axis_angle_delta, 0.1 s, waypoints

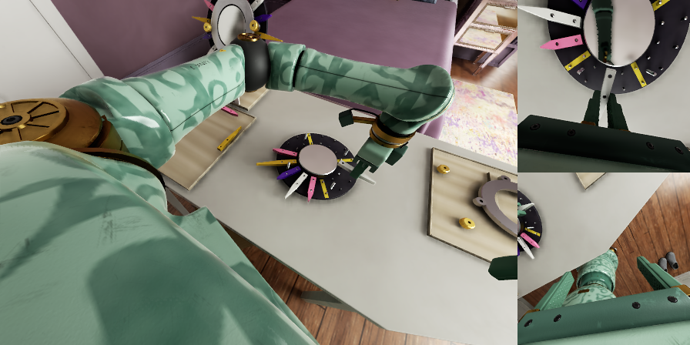R 384 -155 256, 0 0 -100, 0 -100 0, 110. L 549 75 67, -1 0 -100, 99 10 -1, 13. Base. Head 48 57. Camera 192 52 455, 36 40 -84, 74 -67 0

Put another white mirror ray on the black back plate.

right position: -0.1 0.1 0.0
left position: 0.4 -0.6 -0.5; rotation: -0.60 -0.44 0.67 0.6; gripper: 0.0
base: 0.1 0.0 0.0
head: -0.6 -0.1
